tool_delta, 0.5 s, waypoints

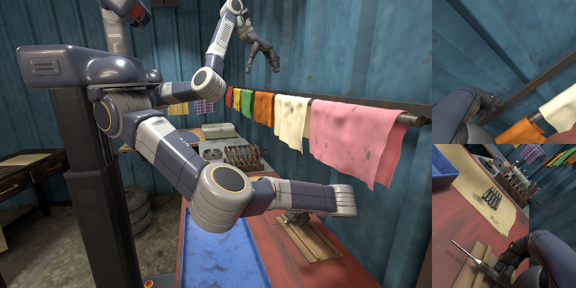R 247 446 578, 8 96 28, -21 -26 94, 17, tips 15 31 124, 23 63 125, 7 63 125, -10 40 66, -21 39 60. L 182 -34 854, 0 100 0, -99 0 -11, 96, tips 15 12 123, 21 -106 124, 4 -106 125, -13 -107 122, -28 -104 102. Base. Camera 1290, -1 29 96, 100 5 0

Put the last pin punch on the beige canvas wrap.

R500500502500500500489t500506500i500493500m500493500r500500499l499500500 L500499500500500500500 B500500500
